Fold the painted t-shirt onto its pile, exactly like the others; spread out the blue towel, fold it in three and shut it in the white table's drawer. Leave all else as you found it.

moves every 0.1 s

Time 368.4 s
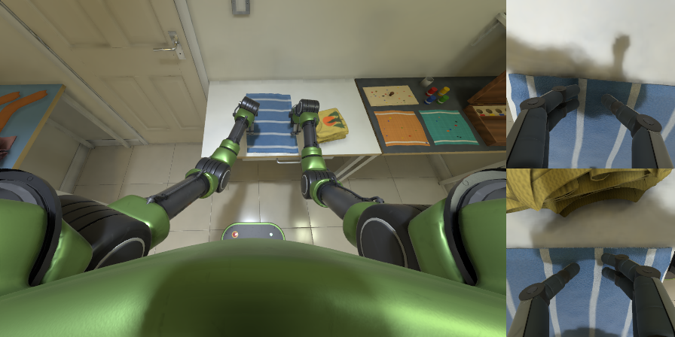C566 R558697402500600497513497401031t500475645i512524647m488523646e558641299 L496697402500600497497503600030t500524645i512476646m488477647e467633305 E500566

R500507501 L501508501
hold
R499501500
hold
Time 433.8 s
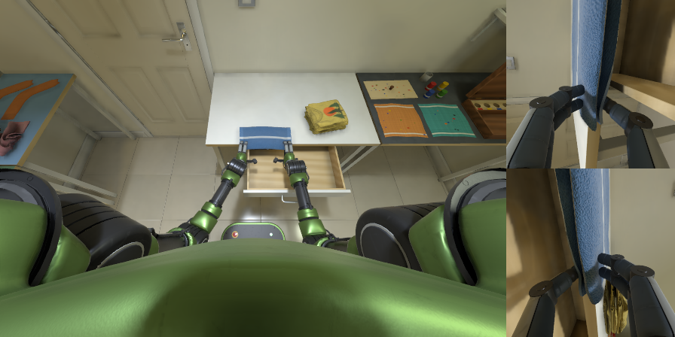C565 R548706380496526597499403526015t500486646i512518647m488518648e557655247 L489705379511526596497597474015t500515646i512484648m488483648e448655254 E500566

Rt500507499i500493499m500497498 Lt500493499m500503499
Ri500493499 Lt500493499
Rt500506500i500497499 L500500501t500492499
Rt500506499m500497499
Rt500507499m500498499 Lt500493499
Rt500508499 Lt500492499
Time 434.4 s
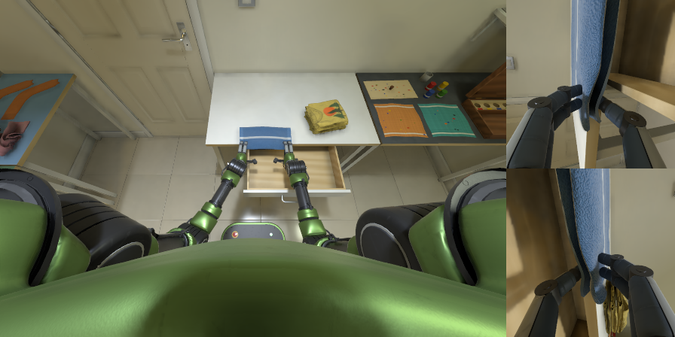C565 R548706380496526596499403526011t500491646i512519648m488519647e557655247 L489706379511526596497596474011t500509647i512482648m488481648e448655254 E500566

Lt500492499
Rt500507497i500492497m500494498 Lt500487494i500511496m500512496
Rt500517491i500483494m500485495 Lt500478487i500520492m500521492
Rt500525484i500476490m500478491 Lt500472481i500527489m500527488
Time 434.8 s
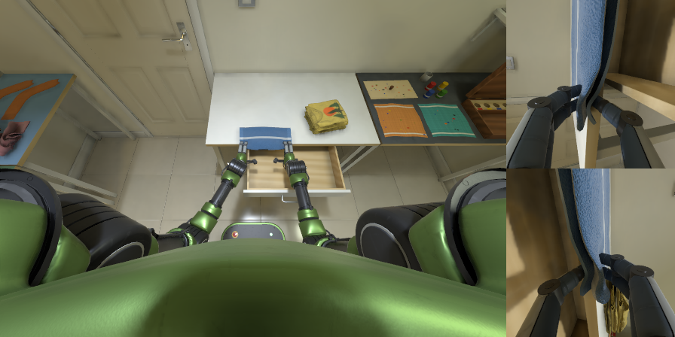C565 R548706380496526596499403526006t500495645i512518648m488519647e557655247 L489705379511526596497596474004t500504645i512482647m488483648e448655254 E500566

Rt500526483i500474489m500476490 Lt500475483i500526489
Rt500524484
R500500501t500523485 L500500501
hold
R500500501
R500500500 L500499501
R500499500
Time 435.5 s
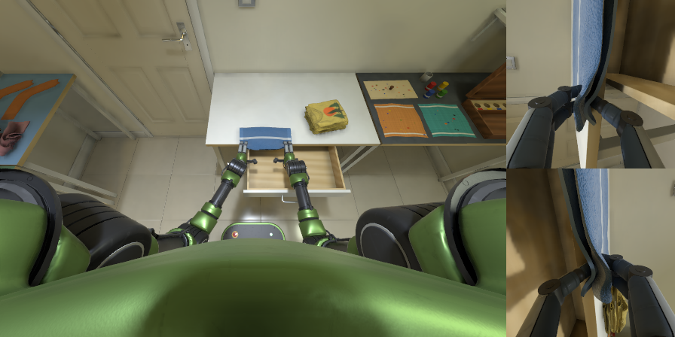C565 R548705380496525597499403525002t500498644i512516647m488517646e557655247 L489705379511526596497597474002t500503644i512483647m488484647e448655254 E500566

L500499500
R500499499
L500499500
R500499499 L500499499
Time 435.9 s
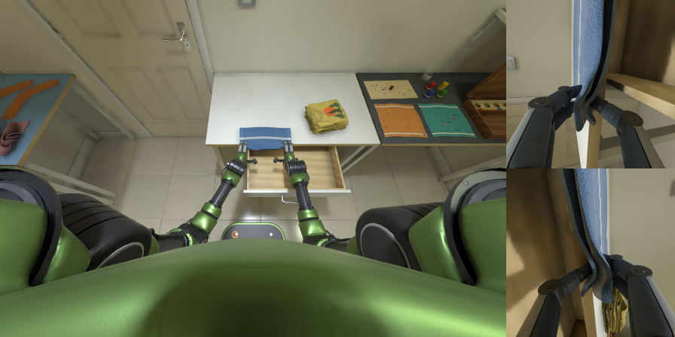C566 R548705379496525597499403525002t500498644i512516647m488517646e557655246 L489705379511526596497597474002t500503644i512483647m488484647e448655253 E500566

hold
R500499498 L499499499
L499499499
R500499498
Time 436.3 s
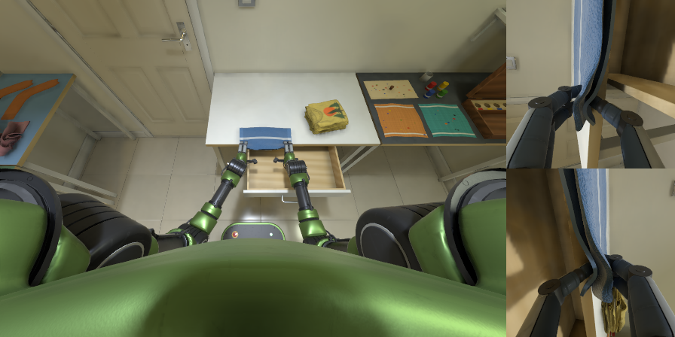C566 R548704379496525597499403525001t500498644i512516647m488517646e557654246 L489704379511526596497597474002t500503644i512483647m488484647e448655253 E500566

L500499498
hold
hold
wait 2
R500499499 L500499500
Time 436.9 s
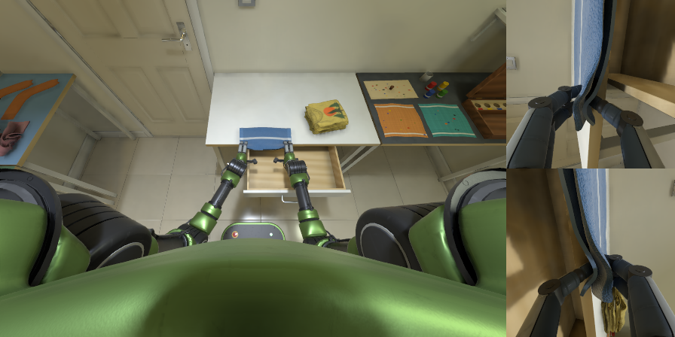C566 R548704379496526597499403526001t500498644i512516647m488517646e557654245 L489704378511526596497597474002t500503644i512483647m488485647e448655253 E500566

R500498499499500500500 L500498500499500500500
R500496499498500500500 L500495500498500500500
R500494499497500500500 L499493499497500500500t500478487i500523491m500522491
R500490500496500500500 L499490500496500500500t500484491i500518493m500517493
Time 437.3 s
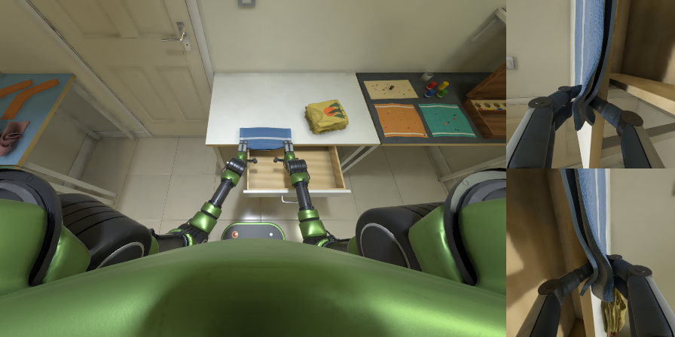C566 R548703379496528596499404528001t500498644i512515647m488516646e557654245 L489703378511528595497596472002t500503644i512483647m488485647e448655253 E500566

R500487500495500500500 L499487500495500501500t500489495i500513496m500512496
R500484501494500500500 L500484501495500501500
R500482501494500500500 L500482501494500501500
R500480501494500499500 L500481501494500501500
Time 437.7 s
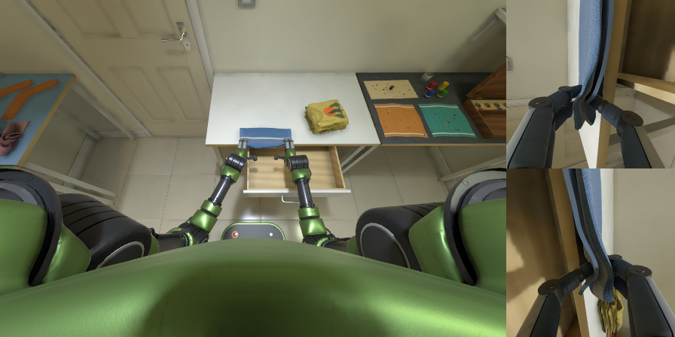C566 R548699379496534594499406534001t500498643i512515647m488516646e557655247 L489699379511534593496594466003t500504645i512483647m488484647e448655254 E500566

R500479501493500499500 L500480500493500501500
R500477500491500499500 L500477501492500501500
R500475501490500500500 L501475501490500501500
R501472501489500500500 L501472502489500501500
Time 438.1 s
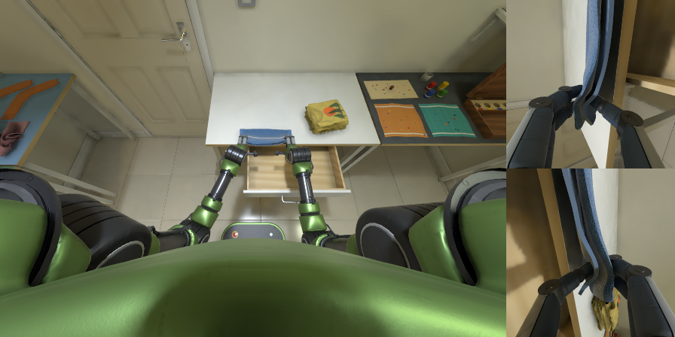C566 R548692379496542590498409542001t500498644i512515647m488516646e557655250 L489692379511542590495591458003t500504645i512484647m488485647e449654256 E500566

R502470502488500500500 L501471501488500501500
R502470502488500499500m500479491 L502469502488500501500
R502470502487500499500 L502470501488500502500
R503471501488500499500 L503470502488500502500
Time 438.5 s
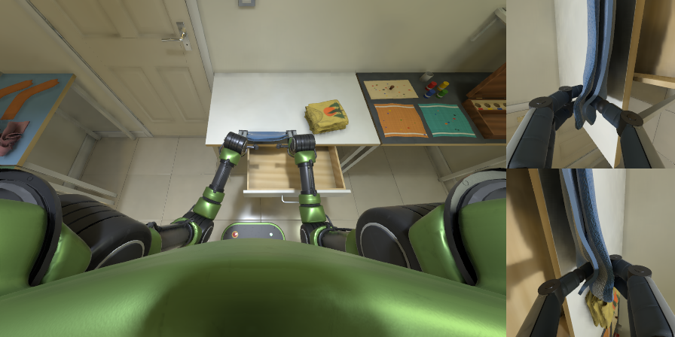C566 R548683380497554584498416554001t500498644i512515647m488516646e556654257 L489683379510554584494584446003t500504645i512484647m488485647e452654263 E500566

R503472501488500500500 L503473501488500502500
R505475500489500500500 L504475500489500501500
R506477499491500500500 L506477499491500501500
R509479498493500500500 L509479498493500501500
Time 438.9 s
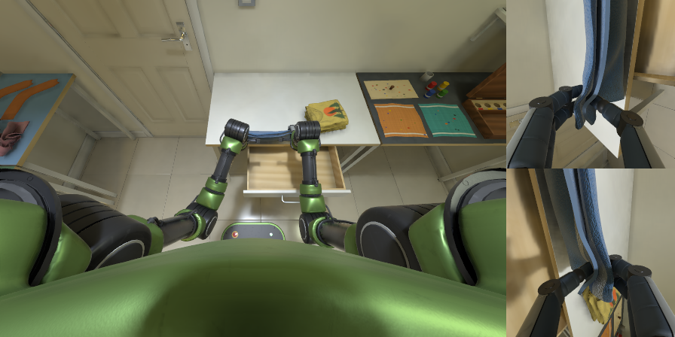C566 R550676380497563577498423563000t500498644i512515647m488516646e556653265 L491676379509563577492577437003t500504645i512484647m488485647e455652270 E500566

R512480497494500500500 L513480497494500501500
R516482496494500499500 L516482496494500501500
R519484496494500499500 L519484496494500500500
R521488495495500499500 L520488495495499500500
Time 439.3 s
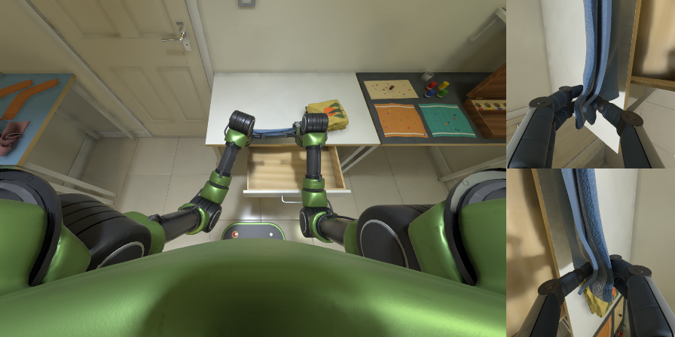C566 R555671379497568573497427568000t500498644i512515647m488516646e556653270 L496670378509568572492573432003t500505645i512484647m488485647e458650276 E500566

R523493495495500500500 L523492495495500500500
R526498493 L526497492496500501500
R530502491497500500500 L529501491496500501500
R533506488 L533505488
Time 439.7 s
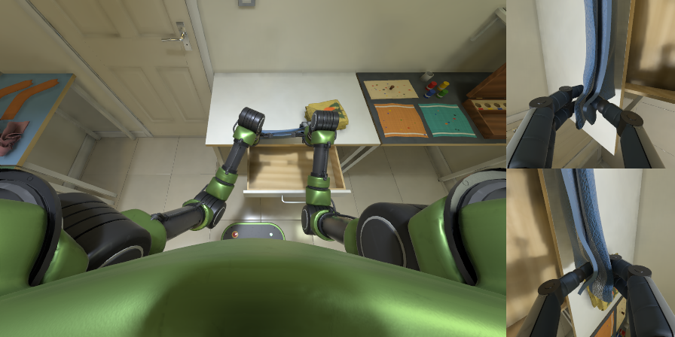C566 R563670377497571570497430571000t500498644i512515647m488516646e558652271 L504670376508572569492570429003t500505646i512484647m488485647e462648279 E500566

R535508487498500499500 L535507487497500500500
R534510487497500499500 L534509487
R531510488497500499500 L531510488497500500500
R525511491497500500500 L524512490
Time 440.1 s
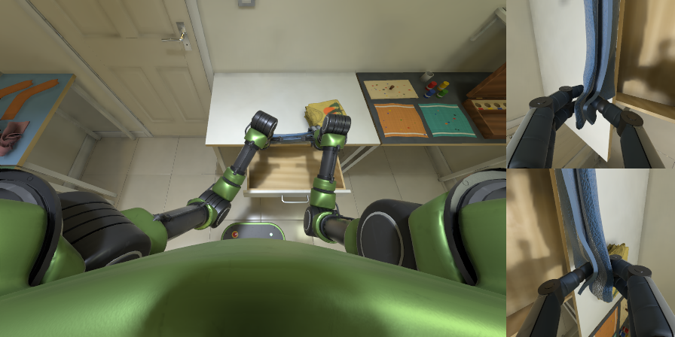C566 R573673373497573568497432573000t500498644i512515647m488516646e560653269 L515673373508574567492568427003t500505646i512484647m488485647e466647280 E500566

R519511493497500500500 L518512493497500500500t500486492i500513495m500513495
R514512495496500500500 L513513495497500500500t500487493m500512495
R511513496496500499500 L511515497497500500500
R509515497496501499500 L509516497497500500500i500512496
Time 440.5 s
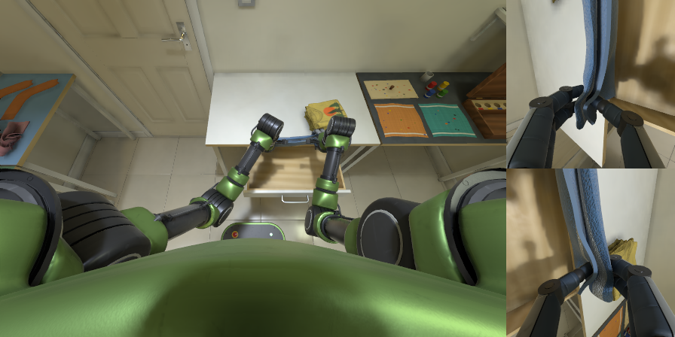C566 R578678372497576565497435576000t500498644i512515647m488516646e561653269 L520677371507576565491565425003t500505645i512485647m488486647e468647280 E500566

R508517498 L508518497497500500500
R507518498497500500500 L506519497
R505519498497500500500 L505519498498500500500
R503518498 L503518499498500500500
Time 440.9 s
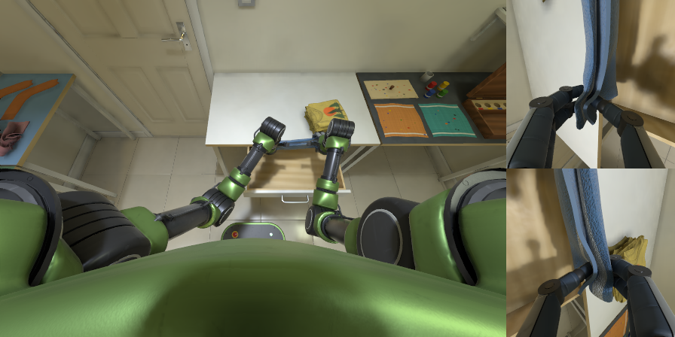C566 R581684371497578563497437578000t500498644i512515647m488516646e561653269 L522684371507577563491563423003t500505645i512485647m488486647e469646281 E500566

R502516499498500500500 L501516499498500500500
R501512498 L500512499498500500500
R500507499 L499508499
hold
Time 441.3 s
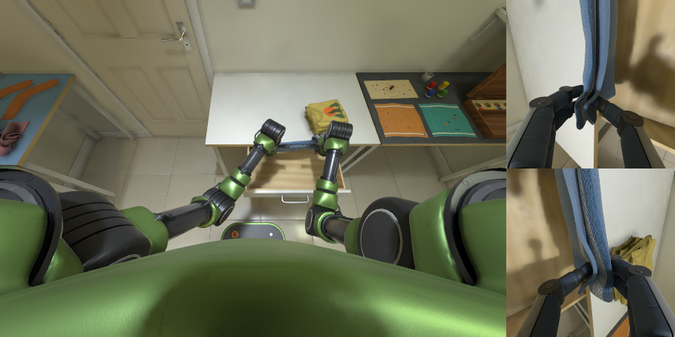C566 R581688371497578562497438578000t500498644i512515647m488516646e561653269 L522688371507579561491562422003t500505645i512485647m488486647e469646281 E500566

R499501499 L499501499
hold
hold
hold
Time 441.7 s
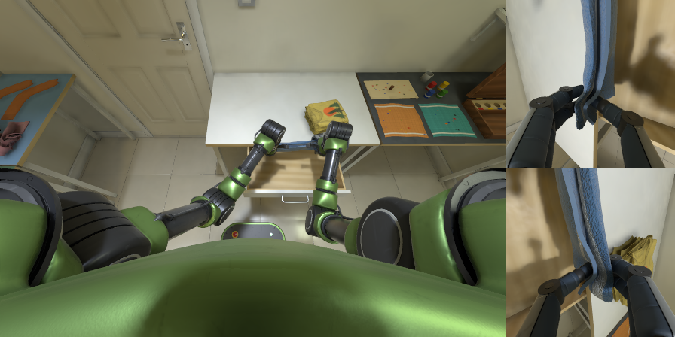C566 R581688371497578562497438578000t500498644i512515647m488516646e561653269 L522688371507579561491562422003t500505645i512485647m488486647e470646281 E500566

hold
hold
R499498498
hold
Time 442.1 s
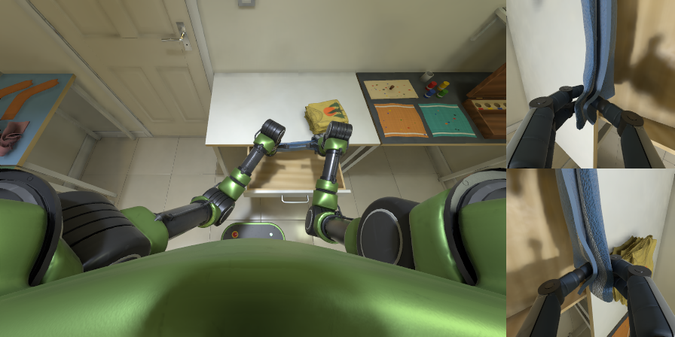C566 R581688371497578562497438578000t500498644i512515647m488516646e561653269 L522688371507579561491562422003t500505645i512485647m488486647e470646281 E500566

hold
hold
R499500499 L499500499
R499502500499500499500 L499502500
R499505500 L499505500499500500500
